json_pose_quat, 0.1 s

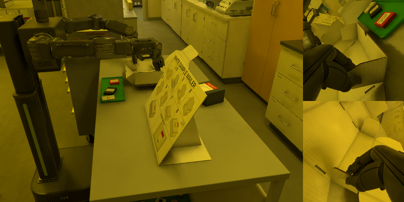R 636 -81 74, 25 -13 -96, 12 99 -10, 0, tips 12 35 104, 20 44 105, 5 45 104, -8 35 48, -18 35 43. L 520 147 65, 8 -17 -98, 1 99 -17, 0, tips 13 -34 104, 20 -42 106, 5 -43 104, -8 -36 47, -18 -35 42. Base. Camera 404 -1365 621, 12 86 -49, 99 -15 -2
{"right": {"position": [0.636, -0.081, 0.074], "rotation": [0.127, 0.052, 0.989, -0.058], "gripper": 0.000, "thumb": [0.012, 0.035, 0.104], "index": [0.020, 0.044, 0.105], "middle": [0.005, 0.045, 0.104], "ring": [-0.008, 0.035, 0.048], "little": [-0.018, 0.035, 0.043]}, "left": {"position": [0.520, 0.147, 0.065], "rotation": [0.040, -0.001, 0.995, -0.086], "gripper": 0.000, "thumb": [0.013, -0.034, 0.104], "index": [0.020, -0.042, 0.106], "middle": [0.005, -0.043, 0.104], "ring": [-0.008, -0.036, 0.047], "little": [-0.018, -0.035, 0.042]}, "base": [0.000, 0.000, 0.000]}

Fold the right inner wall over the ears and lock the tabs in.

{"right": {"position": [0.623, -0.081, 0.067], "rotation": [0.127, 0.053, 0.989, -0.059], "thumb": [0.020, 0.072, 0.077], "index": [0.014, 0.024, 0.093], "middle": [0.003, 0.025, 0.092], "ring": [-0.009, 0.035, 0.047]}, "left": {"position": [0.519, 0.146, 0.059], "rotation": [0.036, -0.001, 0.995, -0.089], "thumb": [0.023, -0.073, 0.076], "index": [0.012, -0.018, 0.091], "middle": [0.003, -0.025, 0.092], "ring": [-0.009, -0.036, 0.046]}}
